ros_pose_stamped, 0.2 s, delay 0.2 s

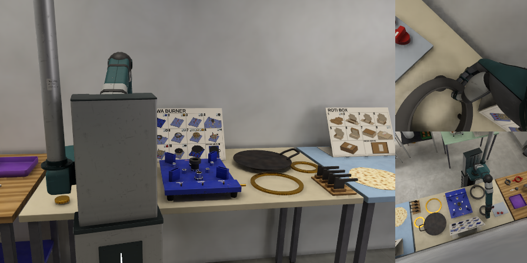R 636 -95 865, -32 6 -95, 93 -18 -32, 24, tips 15 28 124, 21 67 126, 4 67 126. Base. Camera -1115 62 1464, 92 -29 -26, -29 -96 3
pose: {position: {x: 0.6364, y: -0.0953, z: 0.8653}, orientation: {x: -0.762, y: -0.626, z: 0.104, w: 0.128}}
gripper: {position: 0.0236}
thumb: {thumb_x: 0.0155, thumb_y: 0.0282, thumb_z: 0.1244}
index: {index_x: 0.0210, index_y: 0.0669, index_z: 0.1256}
middle: {middle_x: 0.0044, middle_y: 0.0667, middle_z: 0.1255}
base: {forward: 0.0000, left: 0.0000, turn_left: 0.000}

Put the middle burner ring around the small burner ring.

pose: {position: {x: 0.6361, y: -0.0952, z: 0.8652}, orientation: {x: -0.762, y: -0.626, z: 0.103, w: 0.127}}
gripper: {position: 0.0042}
thumb: {thumb_x: 0.0195, thumb_y: 0.0642, thumb_z: 0.1080}
index: {index_x: 0.0202, index_y: 0.0405, index_z: 0.1154}
middle: {middle_x: 0.0042, middle_y: 0.0516, middle_z: 0.1195}
